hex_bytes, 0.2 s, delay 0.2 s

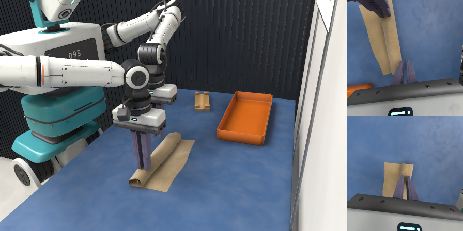R -104 475 644, -1 100 -1, -92 0 39, 10. L -73 472 806, 1 100 1, -92 0 39, 10. Base. Camera 515, -2 45 89, 100 5 0

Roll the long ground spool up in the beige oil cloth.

7FC8D8835800800800EC6806803802800800800EBA800800800
